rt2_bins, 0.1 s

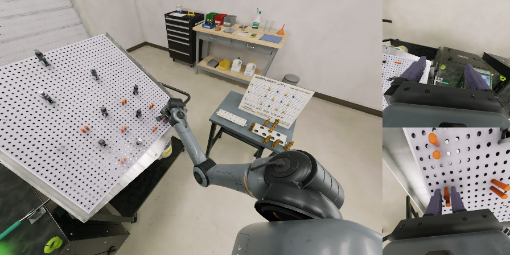R 625 -452 983, 51 -2 -86, 86 -3 51, 24. L 383 261 1338, 0 0 -100, 0 100 0, 94. Base. Head -60 52. Camera 198 -65 1611, 31 -53 -79, -86 -51 0

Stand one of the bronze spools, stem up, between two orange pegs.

0 124 128 133 128 128 128 189 128 128 128 128 128 128 0 128 128 128 128 128
